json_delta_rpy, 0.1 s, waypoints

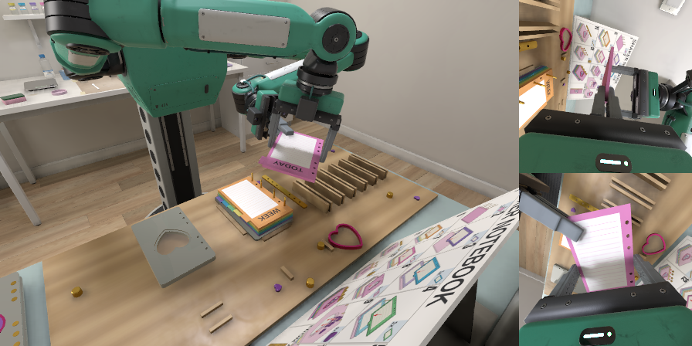R 651 8 188, -12 -12 -99, 80 58 -16, 96. L 584 40 184, 98 -16 -11, 14 12 98, 4. Base. Camera 996 -348 449, -67 50 -55, 60 80 0

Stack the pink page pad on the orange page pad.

{"right": {"position": {"x": -0.2, "y": -0.3, "z": 1.0}, "rotation": {"roll": 0.2, "pitch": -0.1, "yaw": -0.1}, "grip": 0.78}, "left": {"position": {"x": -0.8, "y": 0.5, "z": 0.7}, "rotation": {"roll": -0.1, "pitch": -0.2, "yaw": 0.2}, "grip": 0.26}, "base": {"forward": 0.2, "left": 0.2, "turn_left": 0.0}}
